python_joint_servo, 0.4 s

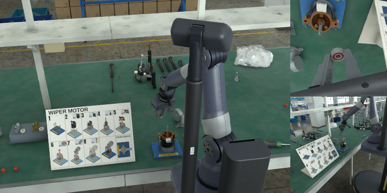R joints -25 20 108 1 34 -1, 432 173 236, 28 13 -95, -42 91 0, 23. Torso joints 571. Base. Camera -940 410 1200, 84 -10 -53, -13 -99 -2
arm.servo_j([-0.433, 0.344, 1.891, 0.009, 0.592, -0.011])
arm.gripper.move(0.023)
torso.move(0.571)
base.move(0.000, 0.000, 0.000)

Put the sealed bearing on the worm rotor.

arm.servo_j([-0.435, 0.344, 1.891, 0.007, 0.592, -0.008])
arm.gripper.move(0.000)
base.move(-0.001, -0.038, -0.001)
